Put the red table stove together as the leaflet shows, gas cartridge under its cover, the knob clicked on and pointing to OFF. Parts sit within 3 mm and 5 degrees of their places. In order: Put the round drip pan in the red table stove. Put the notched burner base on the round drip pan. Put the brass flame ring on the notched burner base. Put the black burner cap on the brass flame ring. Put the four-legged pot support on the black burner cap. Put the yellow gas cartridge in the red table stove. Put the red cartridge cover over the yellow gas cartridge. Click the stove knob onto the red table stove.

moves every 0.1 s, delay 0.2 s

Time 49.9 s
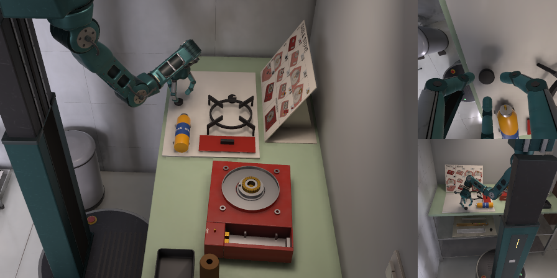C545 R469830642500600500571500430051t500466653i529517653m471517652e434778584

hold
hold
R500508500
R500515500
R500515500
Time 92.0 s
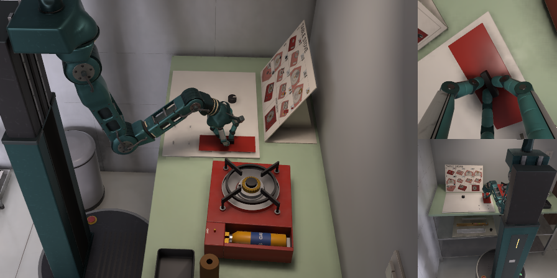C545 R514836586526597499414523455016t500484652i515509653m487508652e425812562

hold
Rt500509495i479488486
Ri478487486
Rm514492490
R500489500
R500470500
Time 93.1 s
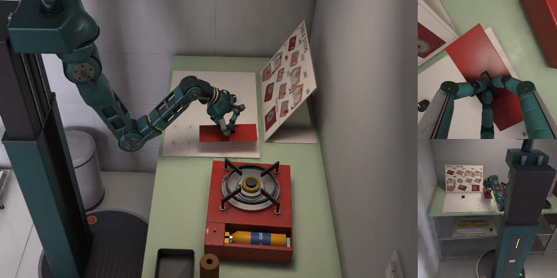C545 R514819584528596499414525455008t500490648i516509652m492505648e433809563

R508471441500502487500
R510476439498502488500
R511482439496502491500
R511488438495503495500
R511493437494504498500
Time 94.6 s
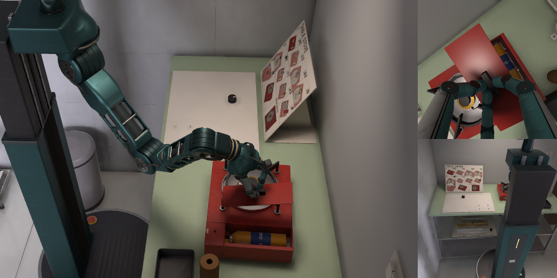C545 R530795488536592488412529462008t500490648i516509652m492505648e453789519

R501543493501500502500
R500539501
R500525501
R500512501
hold
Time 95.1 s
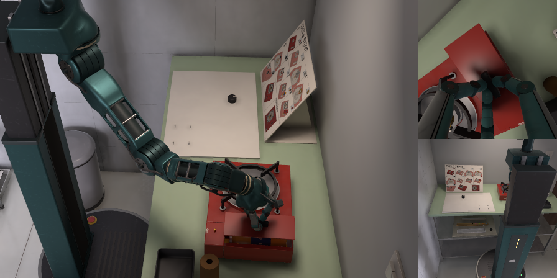C545 R532813476525597495409522464008t500490647i516509652m492505648e455784513

hold
hold
hold
R501505502493501499500
R501510502488501498500
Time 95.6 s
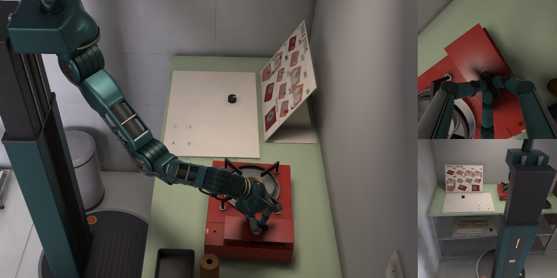C545 R532816476526596494409522464008t500490647i516509652m492505648e454785514

R500510502491500498500
R499506501
R497504503
R496501504501500500500
R497501502504500500500
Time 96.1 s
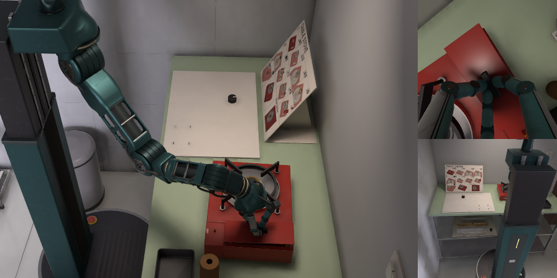C545 R532820476528595483410520462008t500490647i516509652m492505648e452790518

R498502499507500501500
R499504498506500502500
R500505498503500504500
R501504499
R502503500500500502500
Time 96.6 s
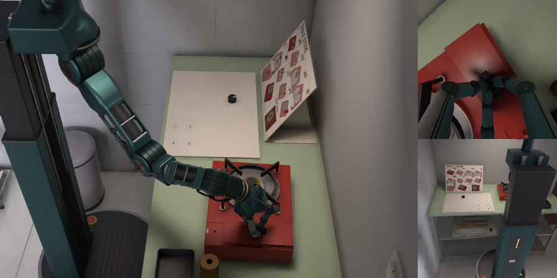C545 R532821476526596490409521463008t500491647i516509652m492504648e452789517

R501501500500500501500
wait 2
Rt500505497i479488487m511494492
R500499500t500498501i488493494m502499499
Rt500490504i499500499m492505503
R500498500t500488505i503502501m488507505
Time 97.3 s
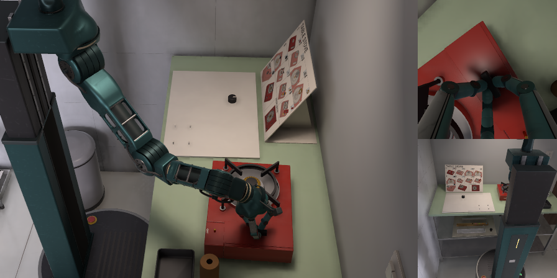C545 R532823476523597490409518463008t500491647i516509652m492504648e453787516

R500492500t500488505m488507505
R500486500i503502501
R500483500t500498500i501501500m498501500
R500484500
R500489500t500501500
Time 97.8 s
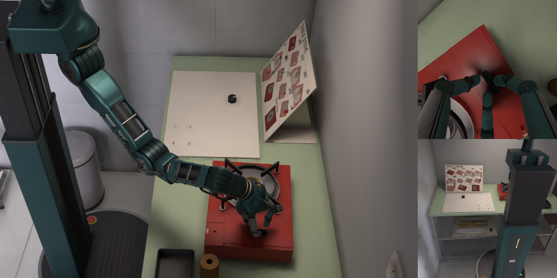C545 R532818476524597490409519463029t500476653i519511653m480512653e454786516

Rt500501500
hold
hold
R498491517499496497500t500495500i505503500m495503500
R497481535497493494500t500489500i510506500m491505500
R496475549495490492500i509505500
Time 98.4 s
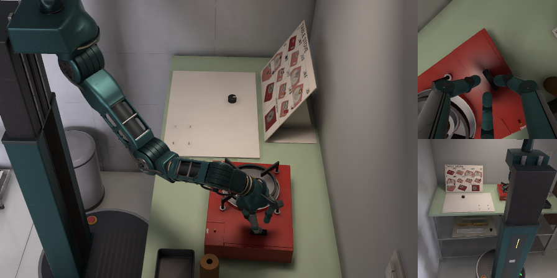C545 R532815476523597490409518463028t500478653i519511652m481511652e455785515

R495472556494489491500
R495472559495488491500
R495473559495488491500m499501500
R495474560495488492500
R495476561496487493500
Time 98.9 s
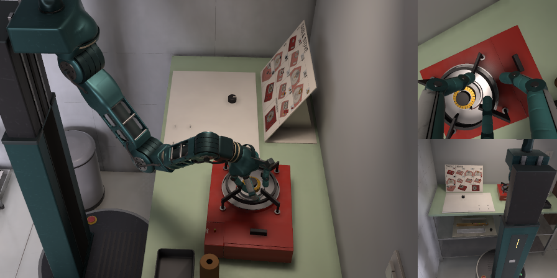C545 R531802501539591487420527446049t500467653i529517652m472516652e451795527

R496479562497487495500
R496483562497487496500
R496488563499487498500
R495492563500486500500
R495495564501486501500
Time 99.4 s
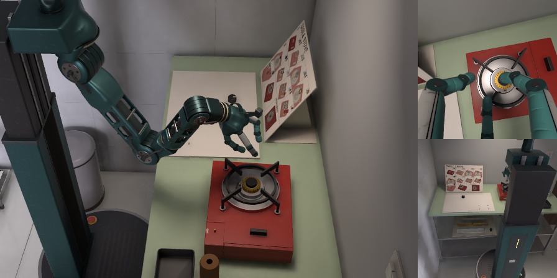C545 R529790533553585491438530428050t500467653i529517652m471517652e451799539

R496498564501486500500
R496501564501486500500
R495504563501485500500
R495507563501485501500
R496511563500486502500
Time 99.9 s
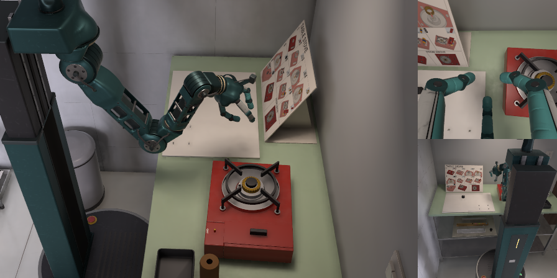C545 R527788568553584504458530414050t500467653i529517652m471517652e453800553

R497516562498487504500
R497521560496488506500
R497525559495488509500
R497529558493488512500
R497532556492489514500
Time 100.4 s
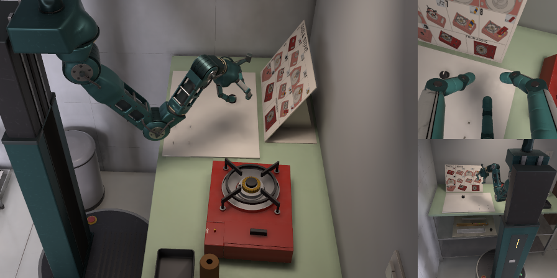C545 R525795601546588514479526406050t500467653i529517652m471517652e453799567

R498534554492489515500
R498534550492489515500
R498533547493490515500
R499531541494491513500
R500530534496493511500
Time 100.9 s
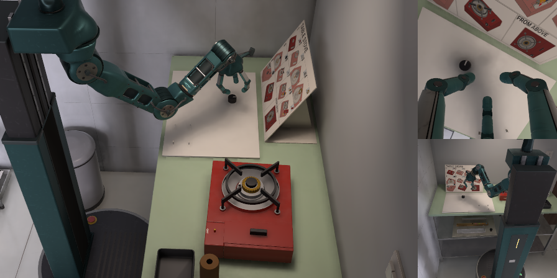C545 R523812631519598507495508400050t500467653i529517652m471517652e459789583

R500529524497495508500
R500528513499497504500
R500521505500499502500
R500511501
hold
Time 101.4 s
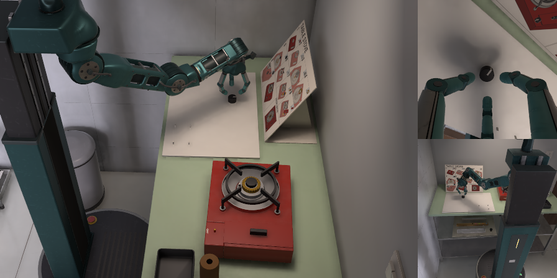C545 R521829647500600499506499400050t500467653i529517652m471517652e466775594

hold
hold
R501507499
R501514499
R501516500501500499500
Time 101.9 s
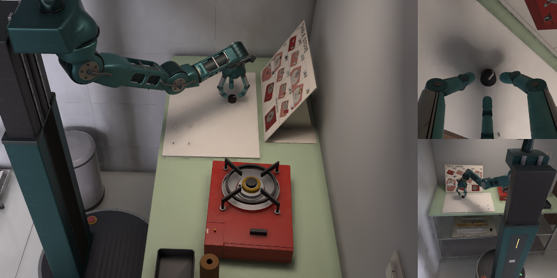C545 R521832647499600500506500400050t500467653i529517652m471517652e467774595

R500512500
R500507500
R500502500
hold
hold
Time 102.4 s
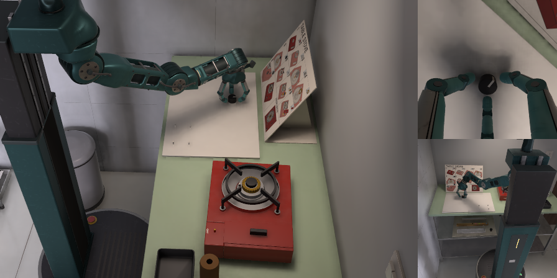C545 R522838647500600500506500400050t500467653i529517652m471517652e467774594

Rt500503500i498499500m502499500
Rt500509500i493496500m507496500
Rt500513500i490494500m510494500
Rt500511500i489494500m510494500
Ri495497500m504498500
Rt500506497i493496497m507496497
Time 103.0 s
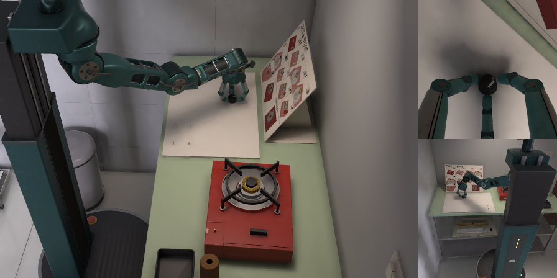C545 R522838647500600500506500400036t500475653i524514653m477513652e467774594

Rt500517491i479488488m521488488
Rt500526485i469482478m531482478
Rt500526485i468482477m531482478
Rt500527484i466480475m533481476
Rt500529483i464479473m535480474
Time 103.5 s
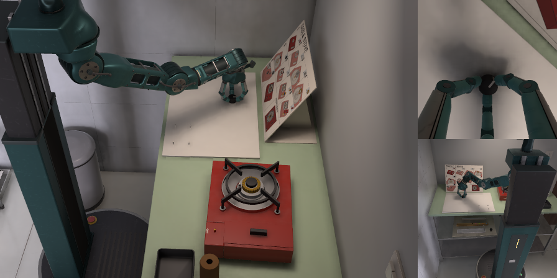C545 R522838647500600500506500400027t500480652i520511652m480511652e467774594

Rt500529482i464479471m535480473
Rm536480473
R501498499500499500500
R503487493500495496500
R507476486501489492500
R511479475501482486500
R515487467500477481500
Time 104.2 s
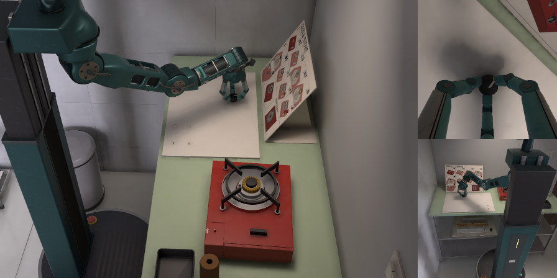C545 R523834645504600501511500401026t500480651i520511652m481511651e466776594

R517495464498474479500
R518498464496474478500
R518499464493475478500
R517498464491476478500
R516497464490477478500
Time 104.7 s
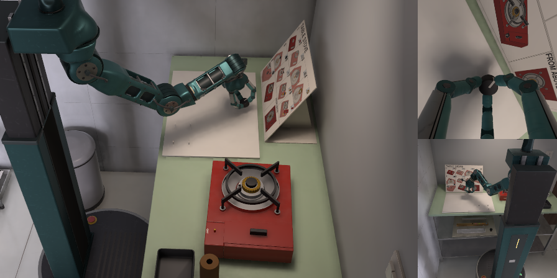C545 R532829628538592507550486415026t500480651i520511652m481511651e461788583

R516497462487477479500
R516496461484478480500
R515495461482479481500
R513493460479480483500
R511492458476481485500
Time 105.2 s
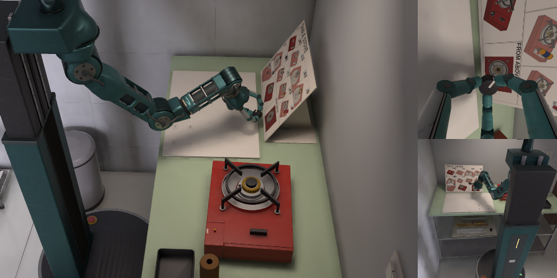C545 R541827608567574511567446449026t500480651i520511652m481511651e456795574

R510490457474482488500
R507488457472483491500
R505486457470485494500
R503485456469486497500
R502482455469486500500
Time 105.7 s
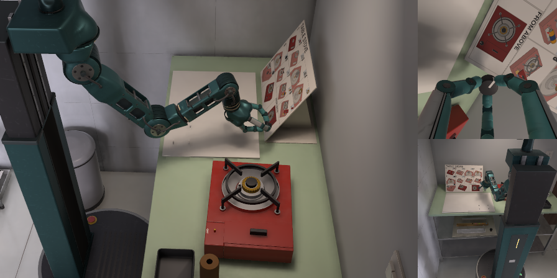C545 R546821585579561506561421504026t500480651i520511652m481511651e453799568

R500479454468486501500
R498477452468487502500
R496475450468487503500
R495471448469487505500
R493470447470488507500
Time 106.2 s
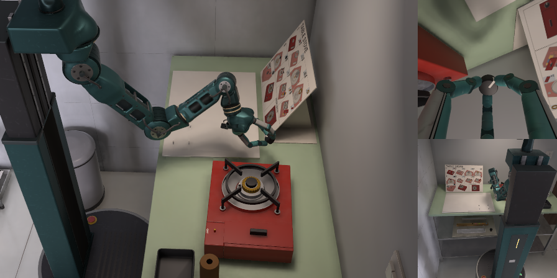C545 R546811559578562491553441561026t500480651i520511652m481511651e454798565

R490469444471488508500
R486471444474488511500
R481477443479488515500
R476483443484488518500
R470491444490488521500
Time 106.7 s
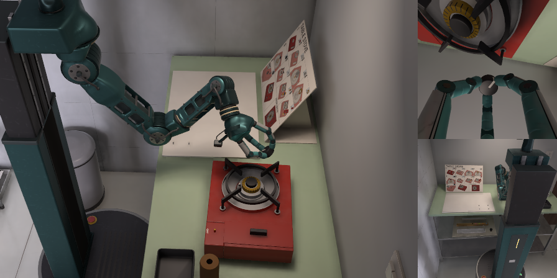C545 R540796530571567477540488591026t500480651i520511652m481511651e455798559

R466497445495489524500t500528483i463480471m536481473
R464503447500490526500i463480471m536481473
R462508449504491528500i463480471m536481473
R461511451507492528500i463480471m536481473
R461512452508492527500i463480471m536481473
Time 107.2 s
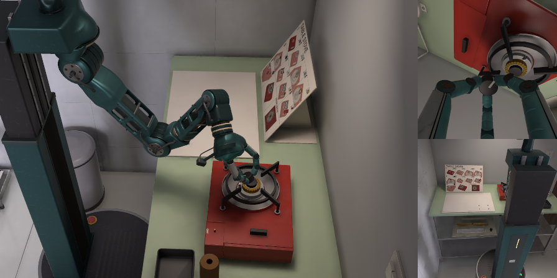C545 R521794500542589482520510598026t500480652i520511652m481511651e458795542

R464515457508492524500i463480471m536481473
R470518464507493520500i463480471m536481473
R482522478504496512500i463480471m536481473
R492522490501499505500i463480471m536481473
R497515498500500502500i463480471m536481473
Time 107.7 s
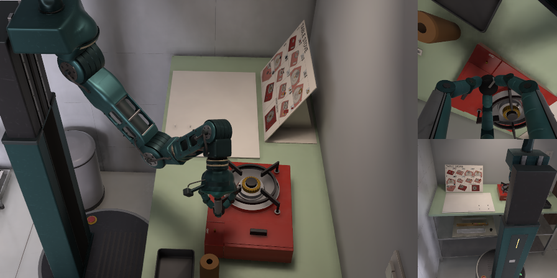C545 R502803479502600500503500600026t500480652i520511652m481511651e458788524

R499505500i463480471m536481473
Ri463480471m536481473
Ri463480471m536481473
R500501500i463480471m536481473
R501509500i463480471m536481473
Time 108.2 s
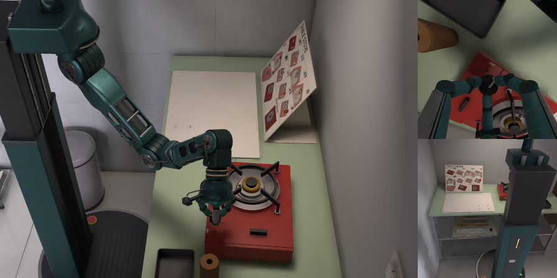C545 R500808477499600500503500600026t500480652i520511652m481511651e456789524

R501518499i462480471m536481473
R500523499i462480471m536481473
R499523499i462480471m536481473
R500520499i462480471m536481473
R500514500500500499500i462480471m536481473
